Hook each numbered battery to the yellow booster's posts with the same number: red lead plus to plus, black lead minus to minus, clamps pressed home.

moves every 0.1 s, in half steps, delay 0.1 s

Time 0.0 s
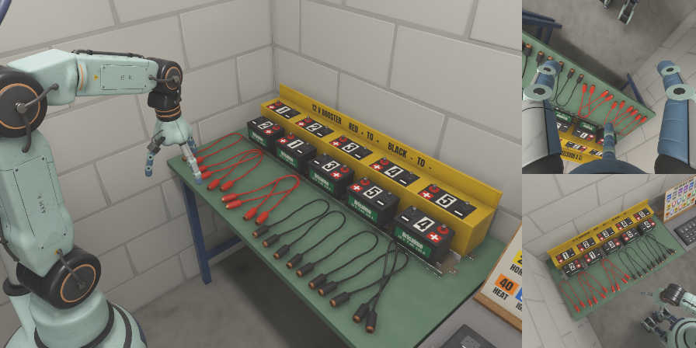C537 R442652460501600500433501574142t500418647i571541647m429541647e398565389

hold
B501501500
B505505499
B511509498
B516514497
B521519496
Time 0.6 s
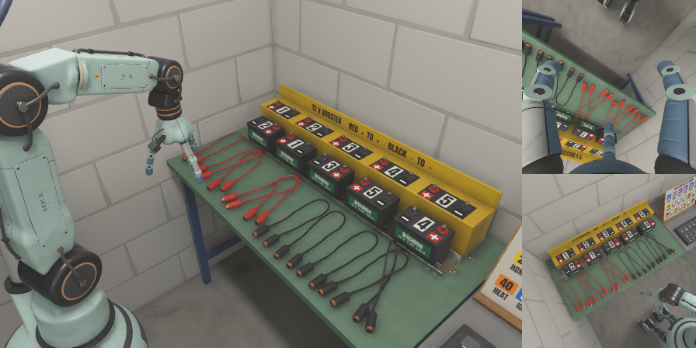C537 R443652464501600500433500574142t500418647i571541647m429541647e399565394

B525523496
B529526495
B533529494
B536531494
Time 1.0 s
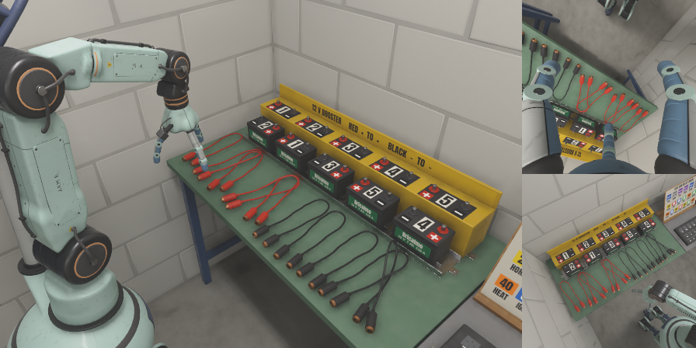C537 R446652478501600500434500575142t500418647i571541647m429541647e401565411

B538533494
B539535493
B541537492
B541537492
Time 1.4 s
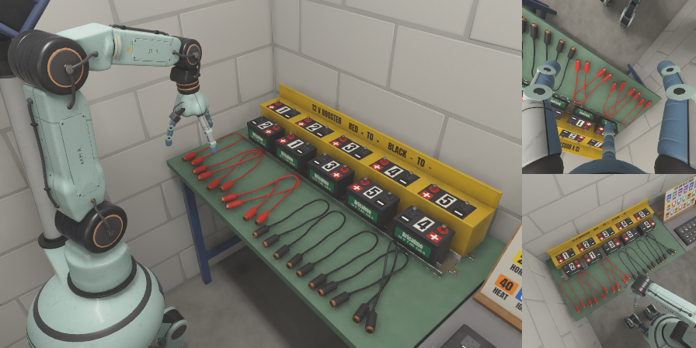C537 R450652500501600500436500577142t500418647i571541647m429541647e404565433

B541537493
B540535493
B539534493
B536532494
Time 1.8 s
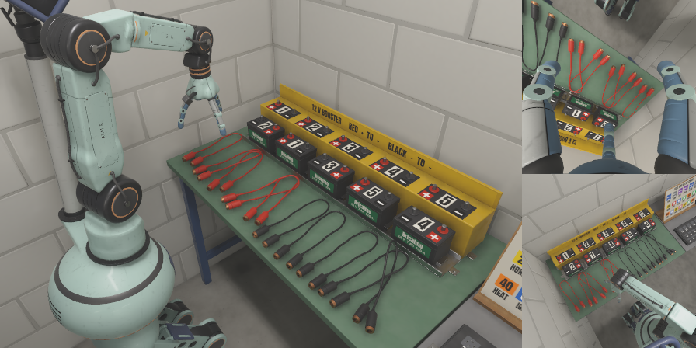C537 R455652523501600500437501578142t500418647i571541647m429541647e408565457

B533530495
B530527495
B526523495
B522519496
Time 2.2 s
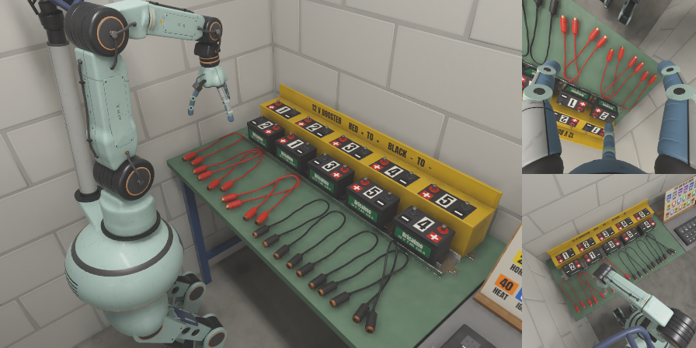C537 R460652541501600500439501579142t500418647i571541647m429541647e411565475

B517515497
B511510498
B506506499
hold
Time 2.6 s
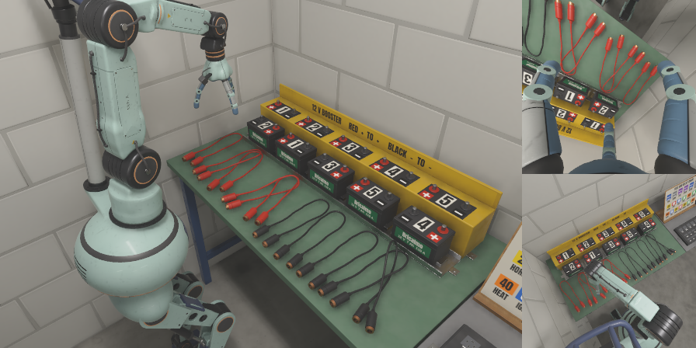C537 R462652550501600500439501580142t500418647i571541647m429541647e412565482

hold
hold
hold
hold
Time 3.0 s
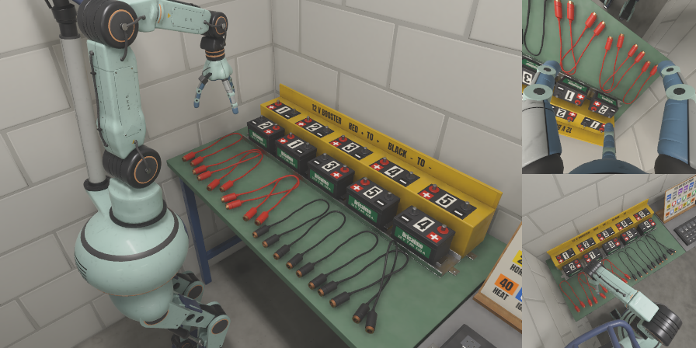C537 R462652549501600500439501580142t500418647i571541647m429541647e412565482

R500502500
R500512500e500512500
R498526500e500526500
R498536498e500540500
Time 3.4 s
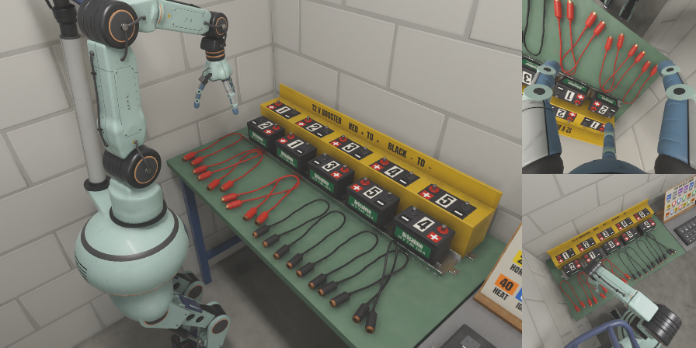C537 R462654550500600500439501580142t500418647i571541647m429541647e412568482

R498542498500500500500e500544500
R500550500e502544502
R502546502e502542500
R502542502e500542500
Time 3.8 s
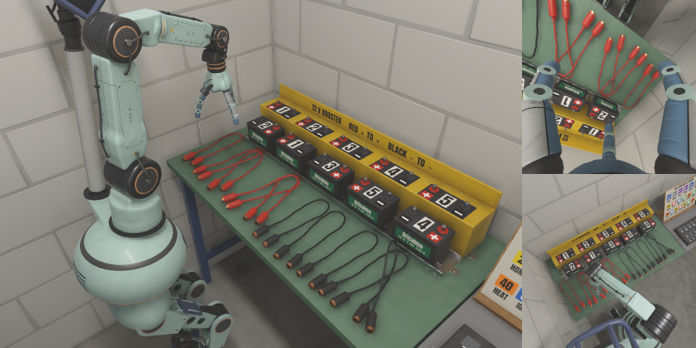C537 R462664549500600500439501580142t500418647i571541647m429541647e413577482

R500540500e500540498
R500540500e500538500
R500540500e500538500
R500538500e500538500
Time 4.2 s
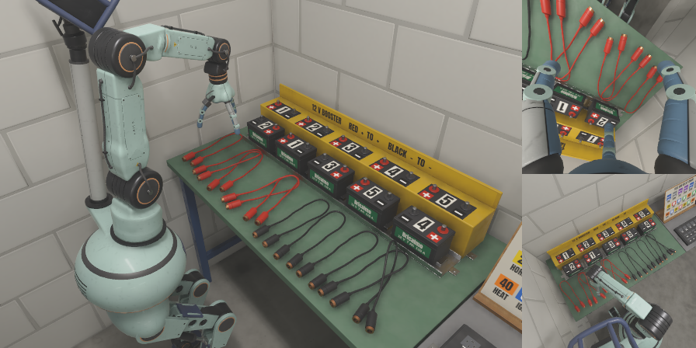C537 R462674550500600500439501580142t500418647i571541647m429541647e413586482

R500536500e500538498
R502538500e502538500
R502540500e502538500
R500540500e502540498
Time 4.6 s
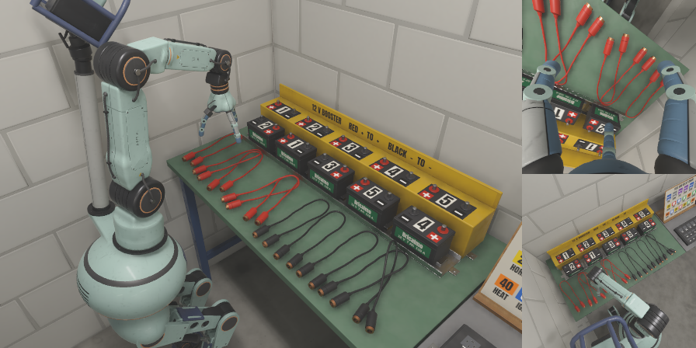C537 R462682550500600500439501580142t500418647i571541647m429541647e413595482

R500534500e500540496
R500522500e499538494
R500508500
hold
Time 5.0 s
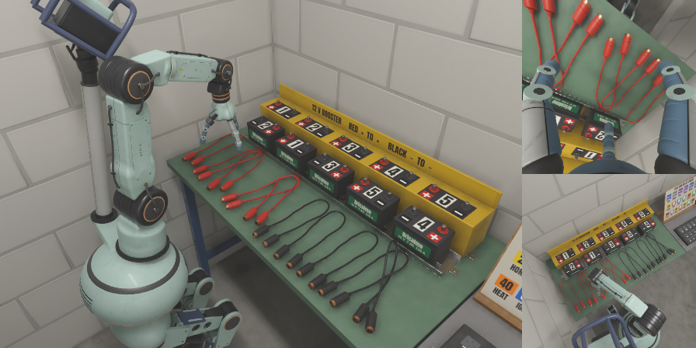C537 R462688550501600500439501580142t500418647i571541647m429541647e413602481

hold
hold
hold
R507506487496510498500t500504500i496498500m504498500
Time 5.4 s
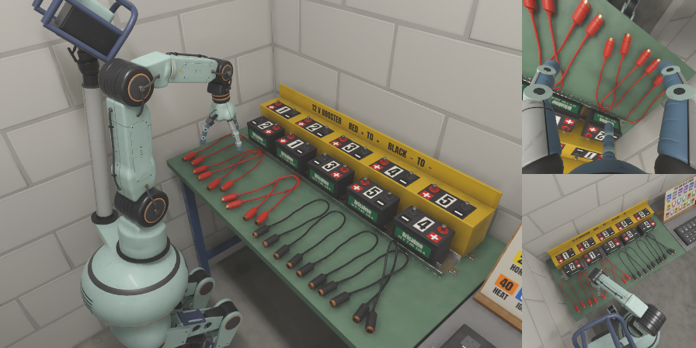C537 R462688550500600500439501580142t500418647i571541647m429541647e413602482

R517512473493520493500t500512500i490494500m510494500
R528516457487532491500i490494500m510494500
R537522445481542490500t500510499i491495499m509495499
R542530440477548492500t500506500i491495500m509495500
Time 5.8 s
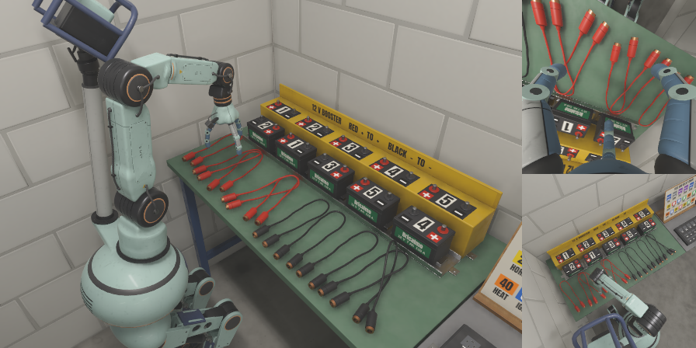C537 R467691542505600492456509589124t500430647i561535647m439535647e413602482

R544534438475548492500t500505500i490495500m510495500
R546536436475548494500t500505500i490494500m510494500
R544538436474550498500t500507500i490494500m510494500
R544542436474550500500t500508500i490494500m510494500
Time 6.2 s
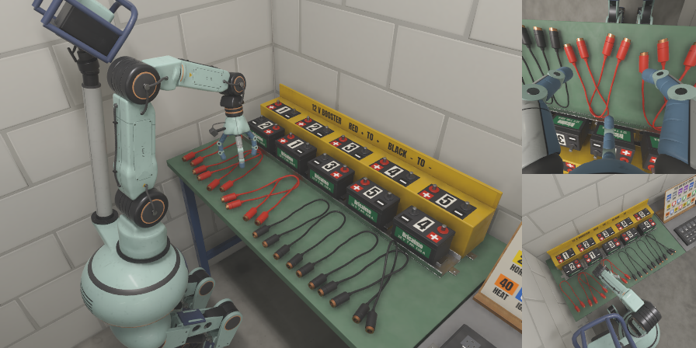C537 R476698527502596472492528596102t500437647i549529647m451529647e420604490

R546546436474548500500t500508500i490494500m510494500
R546546436476546502500t500508500i490494500m510494500
R546548438475546506500t500508500i490494500m510494500
R544550440477546508500t500509500i489494500m511494500
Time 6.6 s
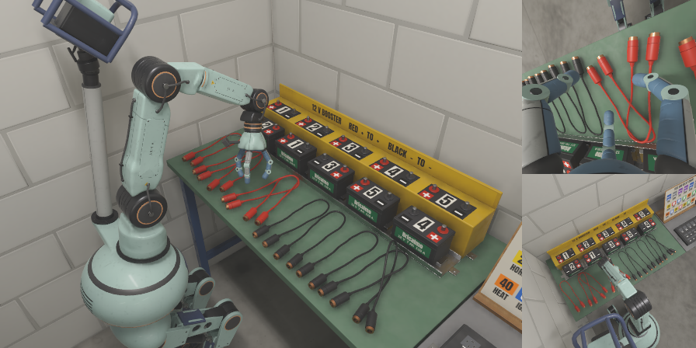C537 R486708512487589457525545586077t500447647i538522647m462522647e434610498

R539550446479542508500t500511500i490494500m510494500
R530542459485530507500t500512500i495497500m505497500
R521530472490520503500t500512500i496498500m504498500
R509514487496510502500t500512500
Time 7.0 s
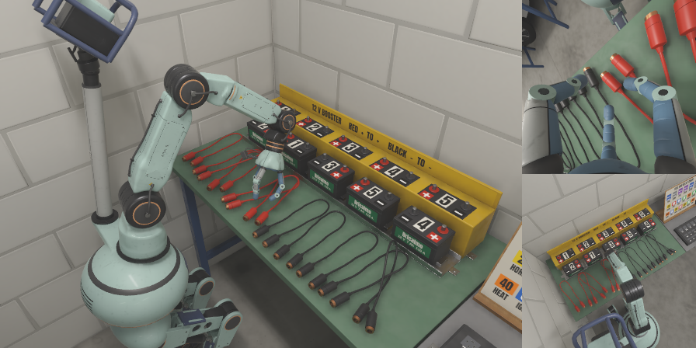C537 R493717502469582452544558569053t500460647i528516647m472516647e448618502

R502504496t500509497i486492495m514492495
Rt500504500i499499500m501499500
hold
hold
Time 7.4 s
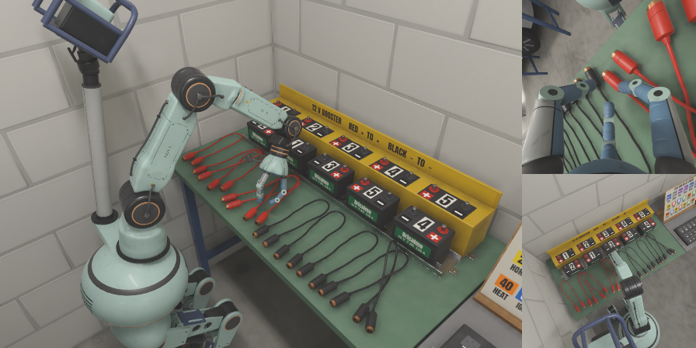C537 R494719500467581452546559567037t500470646i521512645m479512645e449618502

hold
R499508494496504502500m499501500
R499520488494508503500
R500534484493508505500
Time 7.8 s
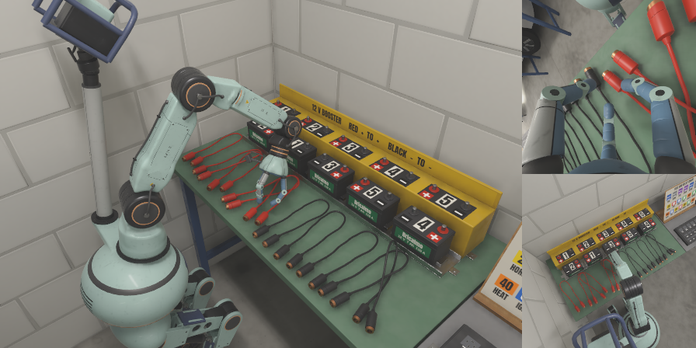C537 R494720499465580451547560565043t500470647i525514647m475514647e451620503

R496544482491508505500
R495544485494506503500
R495536491
R496530496
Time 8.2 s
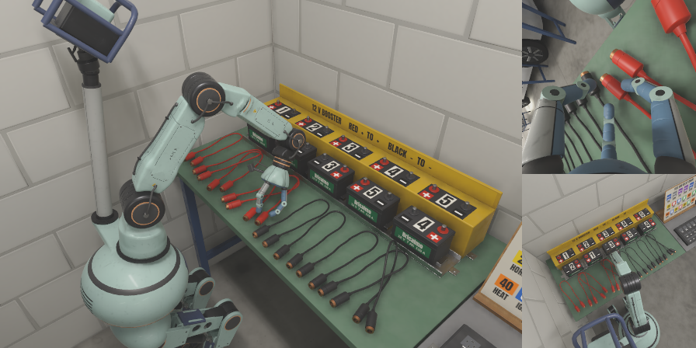C537 R493729496460576449548565559043t500470647i525514647m475515647e457624504

R496524498
R498514500
hold
Ri501502501
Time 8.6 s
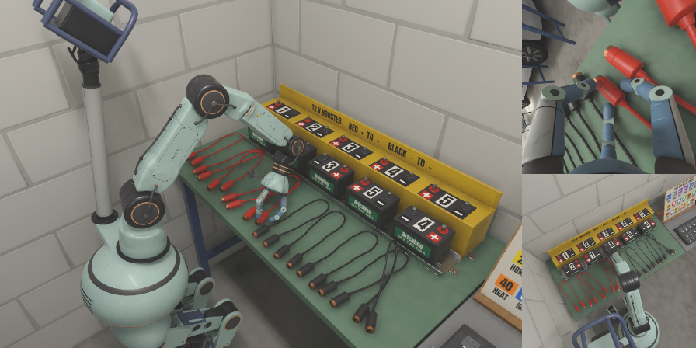C537 R492732496460576449548565560042t500470647i525513646m475513646e458625505

Ri501503501
Rt500506500i495499501m505499501
R498504500500498500500t500512500i489496501m510496501
R498506500500496500500t500513500i489496500m511496500
R498506500500494500500t500510500i490496500m511495500
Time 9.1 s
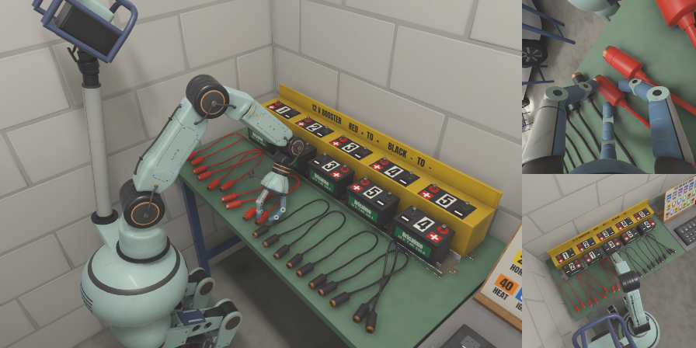C537 R492733496461576449547565560027t500478648i518509647m481509647e458625505

R498506500500494500500t500505497i493498496m506498497
R498508500502494500500t500506495i493497495m507498495
R498508500502494500500t500507495i492497494m508498494
Rt500508496m509498495
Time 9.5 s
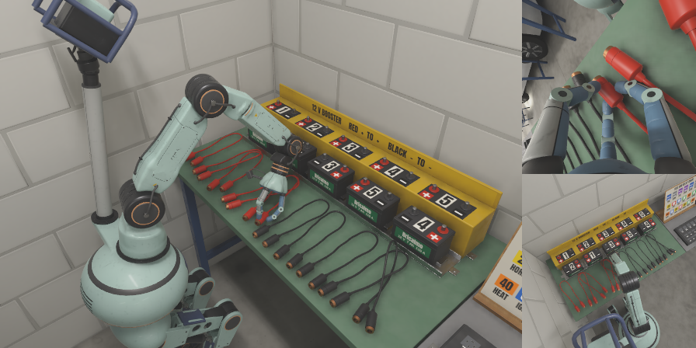C537 R492733496463576447544565562026t500477646i517508646m481508646e457625505

Rt500509497i491496496m510498496
Rt500510497m511497496
Rt500511496i489495495m512496495
hold
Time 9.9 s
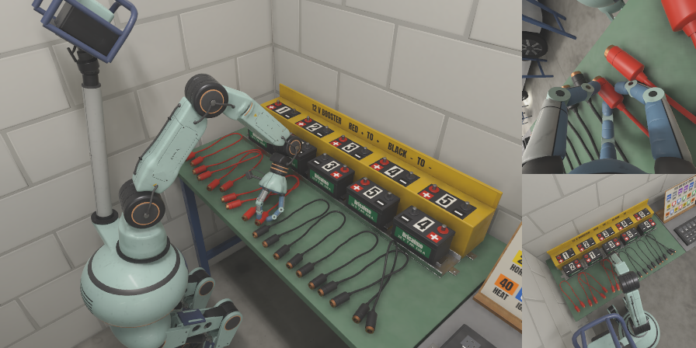C537 R492733496463576447544565562025t500477646i517508646m482508645e457625505

Rt500512495i487494494m514495494
Rt500513494i487493493m515495493
Rt500514494i486492492m516494492
R500500502502500498500t500515494i485492492m517494492
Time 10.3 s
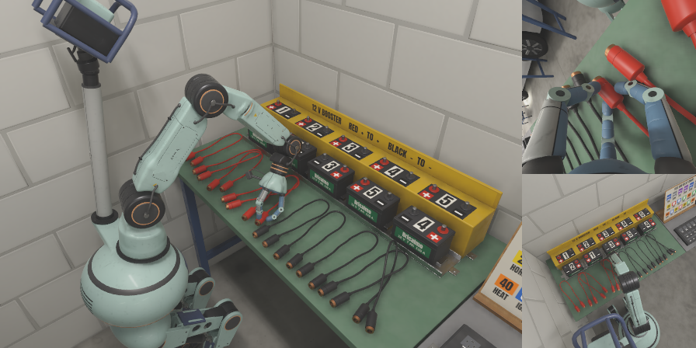C537 R492733496463576447544565562025t500478646i517508646m482508645e457625506

R502484504507500495500i483491491m518493491
R503460506511500493500t500515493i482491490m519492490
R509428507513500493500i480490488m520491489
R515404509511502493500i479490487m521490488
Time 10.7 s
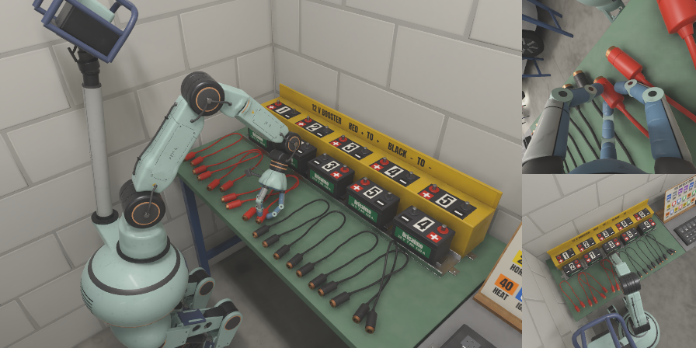C537 R492727497466580451546560565021t500483644i517508646m483509645e451619502

R517396508507502495500t500512494i478489486m522490487
R519392508506502497500i477489486m523489486
R521394508509504495500t500513494i476489485m524489486
R521392510511504493500t500514493i475488484m525489485
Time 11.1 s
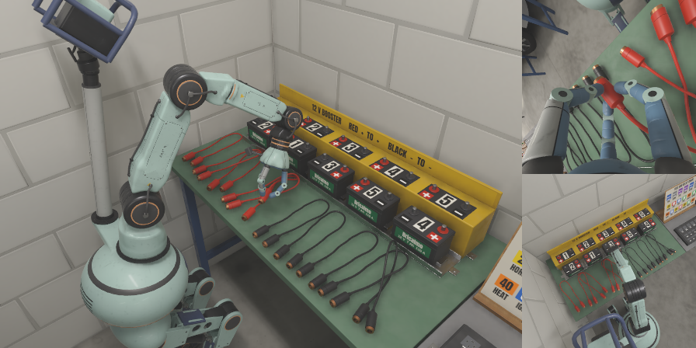C537 R497704499469585457550553568021t500483644i517508645m483508645e442613497

R521394512513504491500t500515493i474488483m526488484
R523392514515504487500
R521396514519506486500
R521400512522506484500
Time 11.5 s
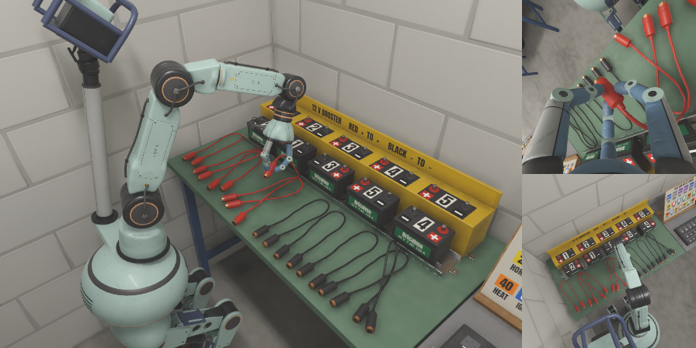C537 R502678503476592470557539572020t500483644i517508645m483508645e435609494

R519414508524508480500t500514493i473489483
R518444502526510476500
R515502489526512476500m527489483
R514554481524512478500
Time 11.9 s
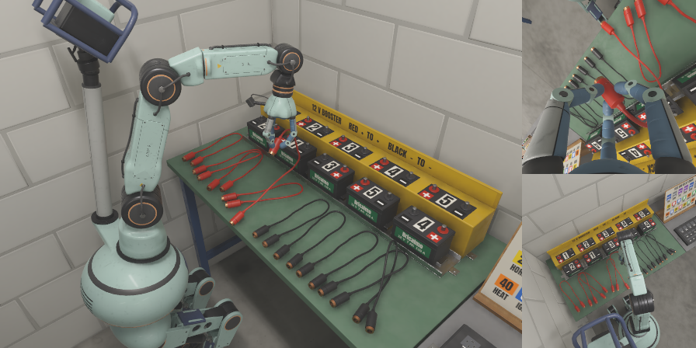C537 R506666504489598487566517573020t500483644i517508645m483508645e427606490

R514588477522510480500
R514600475518510482500
R515604473518510482500i472489482
R517600473520510480500
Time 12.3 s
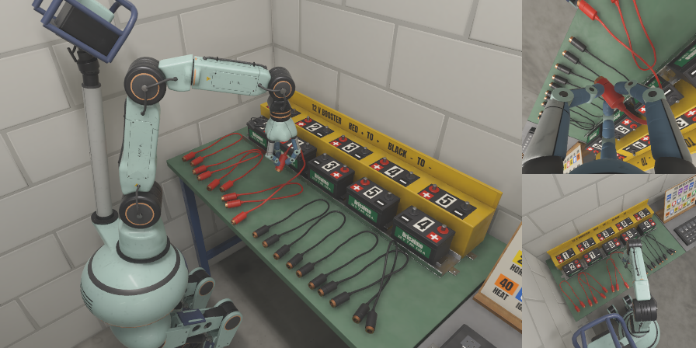C537 R509685499503600503572496569020t500484644i517508645m483509645e423604488

R519582474520510476500
R522562478523510472500
R527542489523510470500
R536524501523508470500t500513494i471490482m528490483
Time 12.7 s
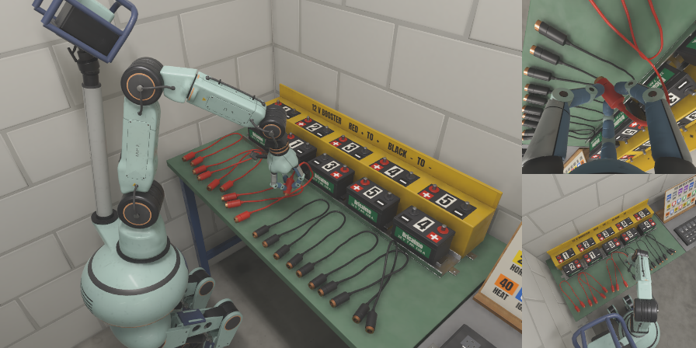C537 R515702494522596518574472561020t500484644i517508645m483509645e422604487

R549514517523506470500
R559506530523504472500
R568486545518502476500
R577468558514500481500
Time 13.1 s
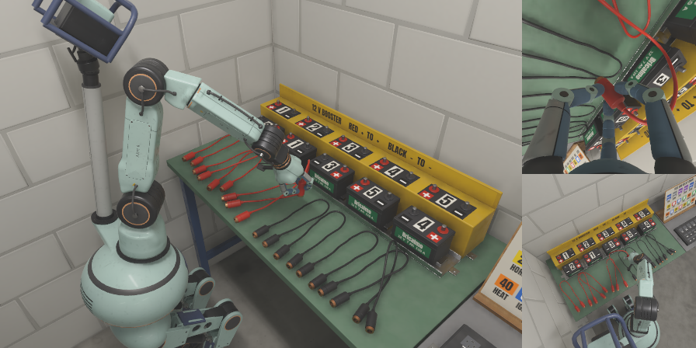C537 R527704499542585532568447551020t500484645i517508645m483509645e427605487

R580460564507500489500
R582460566505500494500t500512494i470490481m529489482
R578466564
R574474561
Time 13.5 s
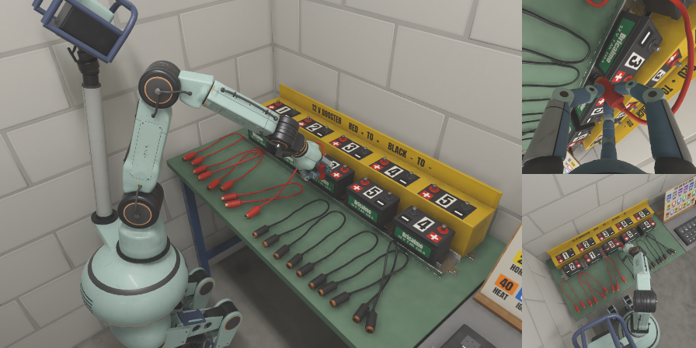C537 R544696513548580535564440548020t500484645i517508645m483509645e437609489

R569488557m529490482
R560498548t500511494
R547504537
R532506527
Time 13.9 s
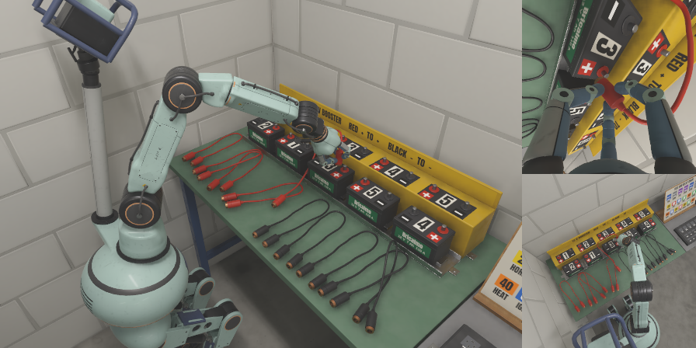C537 R559694524548580536564440548020t500484645i517508645m483509645e448615492

R517504514t500511495
hold
Ri469491481
hold
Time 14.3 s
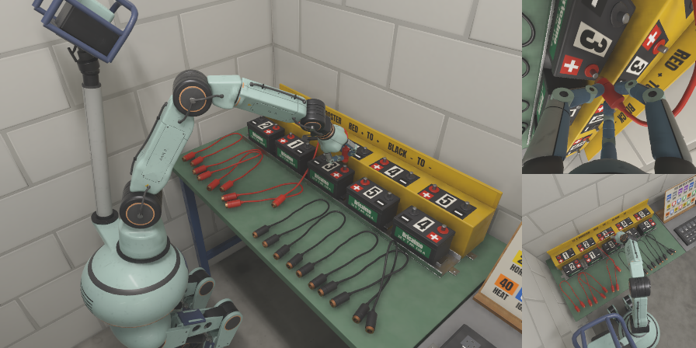C537 R562694526548580536564440548020t500483645i517508645m483509645e450616492

hold
R504506498506500501500t500510495i470491481m529491482
R506514497510500501500
R504520496508500501500
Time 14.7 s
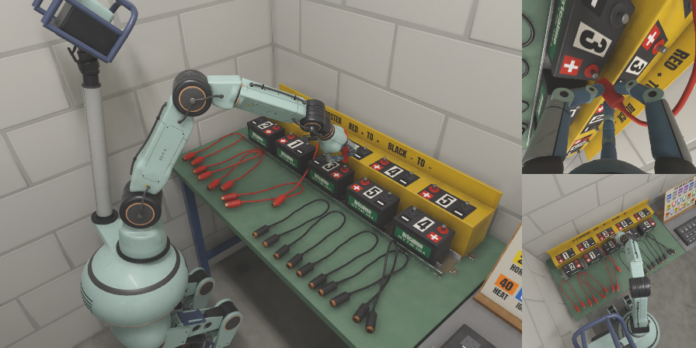C537 R562695526548579538564439546020t500484645i517508645m483509645e451617492

R502520498
R500518500502500500500
R500516500
Ri469492480
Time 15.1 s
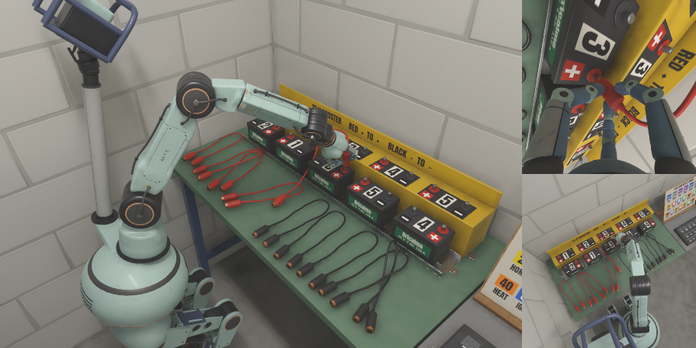C537 R563699526548578541564438545020t500484645i517509645m483509645e453618492

R500504500t500509496i469492481
Ri470492481
hold
hold
R502508500m529491482
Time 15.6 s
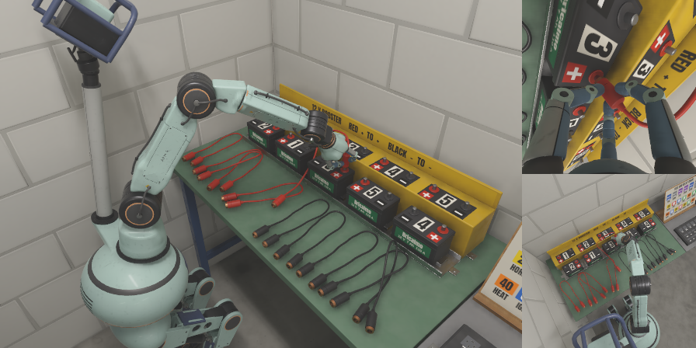C537 R563700526548578541564437545020t500484644i516509645m483509645e453618492

R500516500t500508496
R500522500
R502524502
R502526500t500507497
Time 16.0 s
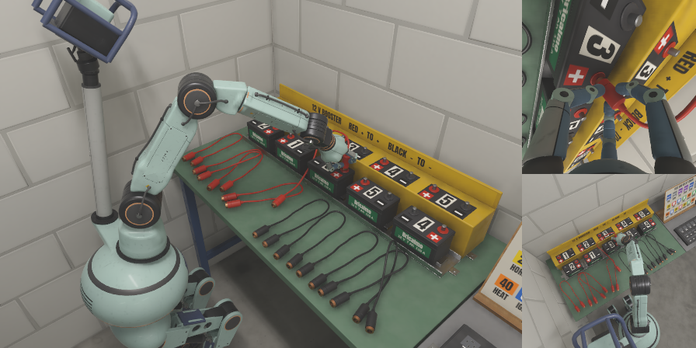C537 R563702526548577541564437544021t500485643i516511645m483511645e454618492

R502530500t500505498
Rt500513493i475483484m524484485
hold
Rm524484485
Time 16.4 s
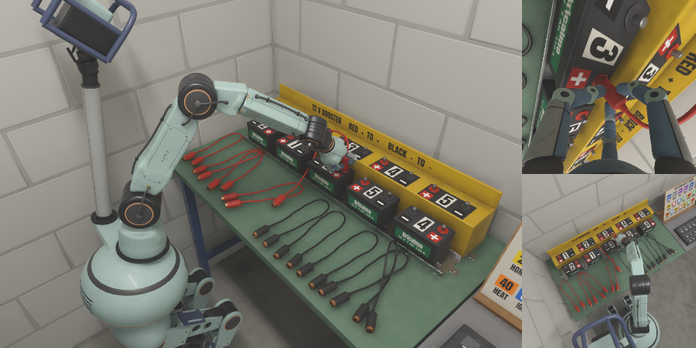C537 R562703526549577541563437544020t500487643i517510645m483511645e454618492

Ri474485484
Rt500509495i480488489m519488490
R502508502t500503498i493496497m507496497
R502500500500498502500t500499500i501501500m499500500
R502496500500498500500t500497500i502502500m498501500
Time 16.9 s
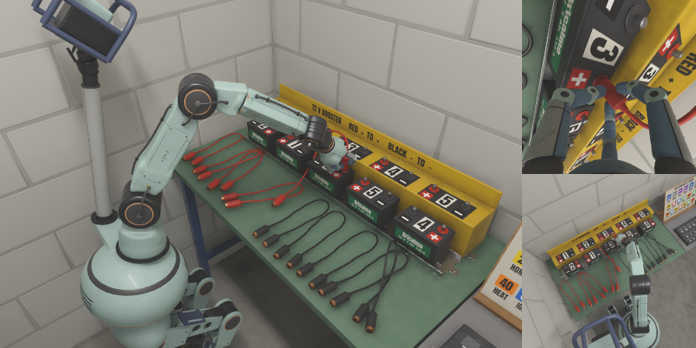C537 R562703526548577541564437544021t500486643i518509645m483511645e454618492

R500490500t500498500
R500476502m499501500
R498460500m500501500
R489438491498502500500
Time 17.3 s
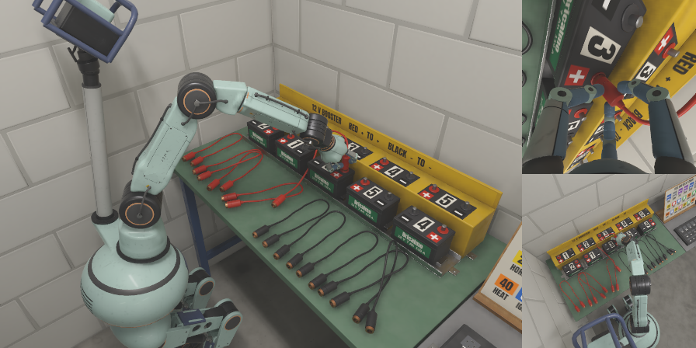C537 R562698526548577541563437545026t500483643i520511645m481512645e452617491

R474422481494504501500t500498501
R447422465489504505500t500495502i501501501m499500501
R422434450485504511500t500489503i505503501m494502501
R404462451478500524500t500490502m494502501
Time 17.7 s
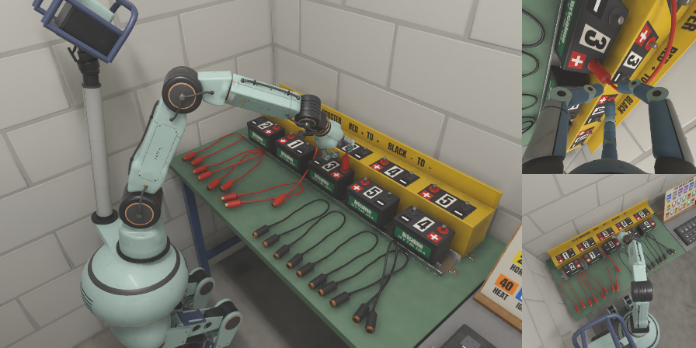C537 R554684520547581535566441547029t500480644i520512646m480513645e438609489

R397488462470496537500i504503501
R404500475466494545500t500497501
R417502488465494547500
R438504502465494547500t500499500i501500500m499500500
